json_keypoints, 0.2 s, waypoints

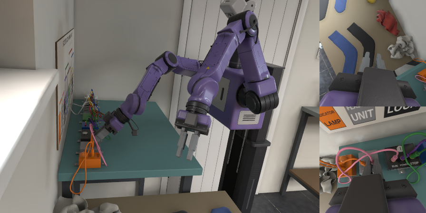R 681 80 878, 70 -5 -71, -7 -100 0, 10. L 466 445 993, 34 42 -84, 77 -64 -1, 20. Base. Camera 777 1058 1349, -32 -90 -31, -95 30 11
{"right": {"points": [596.2, 85.8, 962.8, 681.9, 94.8, 877.9, 679.7, 64.9, 877.8]}, "left": {"points": [424.5, 394.8, 1094.0, 481.4, 432.6, 993.2, 450.3, 458.3, 993.5]}, "base": [0.0, 0.0, 0.000]}

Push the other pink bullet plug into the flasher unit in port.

{"right": {"points": [596.4, 85.9, 961.6, 682.5, 102.3, 876.6, 679.3, 57.5, 876.5]}, "left": {"points": [425.0, 394.8, 1093.6, 481.8, 432.5, 992.8, 450.7, 458.3, 993.1]}, "base": [0.0, 0.1, 0.000]}
